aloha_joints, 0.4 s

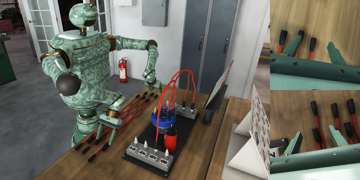R joints 101 33 -129 113 110 -109 30, 391 -284 60, -2 -58 -82, -100 2 1, 70. L joints 89 45 -114 114 104 -123 27, 402 321 61, 2 56 -82, 100 -2 2, 70. Torso joints 340. Base. Camera 897 -833 709, -45 77 -46, 87 50 -2
[1.560, 0.791, -1.984, 1.993, 1.820, -2.147, 0.473, 0.63, 1.764, 0.570, -2.256, 1.971, 1.919, -1.909, 0.530, 0.63, 0.340, 0.000, 0.000, 0.000]

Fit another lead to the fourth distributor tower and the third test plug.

[1.538, 0.787, -1.982, 1.978, 1.795, -2.133, 0.463, 0.27, 1.731, 0.573, -2.238, 1.958, 1.888, -1.920, 0.513, 0.27, 0.338, 0.000, 0.000, 0.000]
